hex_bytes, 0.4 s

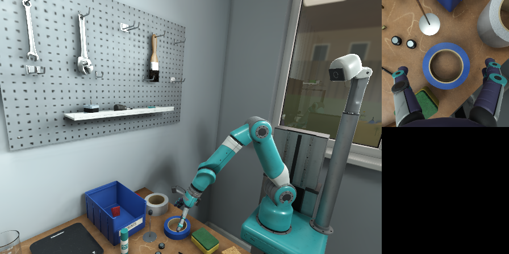R -16 559 710, -46 89 -4, -9 0 100, 106, tips 0 -74 116, 10 73 117, -10 73 117. Camera 623, 2 23 97, 100 -7 0

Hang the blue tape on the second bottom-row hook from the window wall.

7E8805834805807809000800800800800800800800800800
